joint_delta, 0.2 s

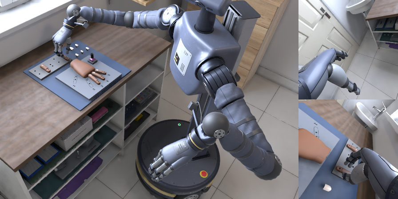R joints 37 53 -18 80 77 -74 -33, 590 -411 56, 3 3 -100, 82 58 4, 22, tips 15 28 125, 24 65 126, 7 65 125, -10 40 66, -22 39 59. L joints -27 67 67 127 83 -97 15, 351 458 232, 0 0 -100, -100 0 0, 96, tips 15 12 123, 21 -106 124, 4 -106 125, -13 -107 122, -28 -104 102. Torso joints 579. Base. Camera 622 866 1032, -27 -63 -73, -95 31 8

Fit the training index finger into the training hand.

R493497500496498508494501t500500500i500500500m500501500r500500500l500500500 L500500500500500500500500 B500500500
